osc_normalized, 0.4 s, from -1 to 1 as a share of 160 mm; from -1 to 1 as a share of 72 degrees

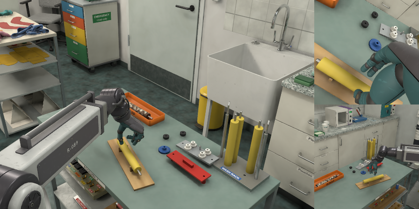R 467 382 91, -23 7 -97, 97 2 -23, 35, tips 15 22 122, 24 72 123, 6 72 123, -8 31 78, -18 32 70. Base. Camera 147 -568 818, 37 79 -49, 91 -41 2

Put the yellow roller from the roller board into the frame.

[-0.013, -0.015, -0.055, -0.007, 0.008, 0.003, 0.25, 0.000, 0.000, 0.000, 0.000, 0.000, 0.000, 0.000, 0.000, 0.000, 0.000, 0.000, 0.000, 0.000, 0.000, 0.000, 0.000, 0.000, 0.000]
